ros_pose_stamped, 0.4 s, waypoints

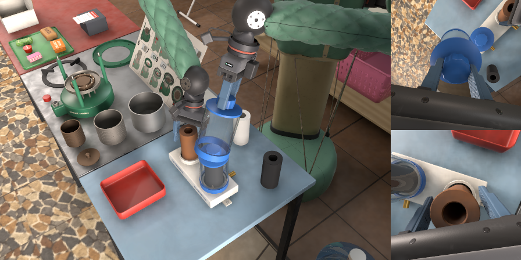R 755 -354 118, 34 -6 -94, -16 -99 1, 77. L 858 -206 411, 31 -19 -93, -92 20 -34, 43. Base. Camera 1513 -63 1002, -66 -23 -72, -28 96 -5
right_pose: {position: {x: 0.7550, y: -0.3544, z: 0.1181}, orientation: {x: 0.981, y: -0.080, z: 0.173, w: 0.017}}
right_gripper: {position: 0.0770}
left_pose: {position: {x: 0.8578, y: -0.2060, z: 0.4110}, orientation: {x: -0.610, y: 0.771, z: -0.172, w: 0.065}}
left_gripper: {position: 0.0428}
base: {forward: 0.0000, left: 0.0000, turn_left: 0.000}

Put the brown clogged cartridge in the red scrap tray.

right_pose: {position: {x: 0.7547, y: -0.3537, z: 0.1183}, orientation: {x: 0.981, y: -0.080, z: 0.173, w: 0.017}}
right_gripper: {position: 0.0400}
left_pose: {position: {x: 0.8578, y: -0.2059, z: 0.4116}, orientation: {x: -0.610, y: 0.771, z: -0.172, w: 0.065}}
left_gripper: {position: 0.0308}
base: {forward: 0.0000, left: 0.0001, turn_left: 0.000}
